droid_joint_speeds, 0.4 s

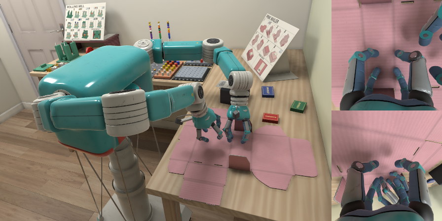R joints 105 33 -94 103 87 -51 32, 440 33 55, 22 33 -92, 40 83 39, 50, tips 0 -32 123, 32 0 123, 0 31 123, -31 0 123. L joints 82 41 -74 85 96 -65 107, 525 69 24, 6 -37 -93, -66 -71 25, 51, tips 0 32 123, 31 0 123, 0 -32 124, -32 0 123. Torso joints 380. Base. Camera 647 -653 609, -42 74 -52, 90 43 -11

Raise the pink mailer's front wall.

[0.11, 0.06, 0.05, 0.05, 0.13, -0.06, -0.02, 0.61, 0.000, 0.000, 0.000, 0.000, 0.000, 0.000, 0.000, 0.000, 0.000, 0.000, 0.000, 0.000, -0.01, 0.00, 0.00, -0.01, 0.00, 0.01, 0.00, 0.60, 0.000, 0.000, 0.000, 0.000, 0.000, 0.000, 0.000, 0.002, -0.003, 0.000, 0.000, 0.000, 0.004, 0.000, 0.000, 0.000]
